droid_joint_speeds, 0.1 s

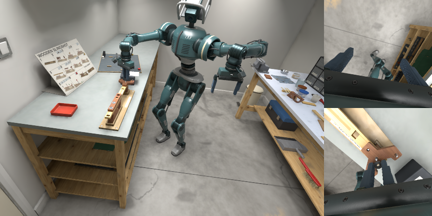R joints 82 17 -76 70 -101 97 39, 554 -78 139, 1 1 -100, 21 -98 -1, 18. L joints 9 107 -3 93 -73 95 -133, 353 535 268, -1 0 -100, 71 -71 -1, 110. Torso joints 426. Base. Camera 1158 855 690, -60 -55 -58, -73 68 10

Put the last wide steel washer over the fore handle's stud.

[-0.01, -0.04, -0.01, -0.07, -0.01, -0.02, -0.03, 1.00, -0.01, 0.00, 0.00, 0.00, 0.00, 0.00, 0.00, 0.00, 0.000, 0.000, 0.000, 0.00]
